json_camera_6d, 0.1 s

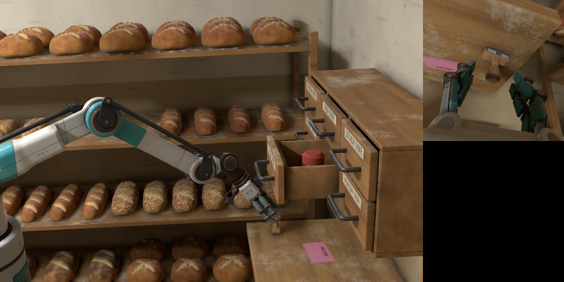R 213 254 1925, 65 71 28, -5 -33 94, 75. Camera 958, -5 -94 -33
{"arm": {"position": [0.213, 0.254, 1.925], "rotation": [-0.761, 0.624, 0.176, -0.049, -0.326, 0.944], "gripper": 0.075}}

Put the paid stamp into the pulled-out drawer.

{"arm": {"position": [0.227, 0.263, 1.928], "rotation": [-0.759, 0.627, 0.177, -0.050, -0.327, 0.944], "gripper": 0.075}}
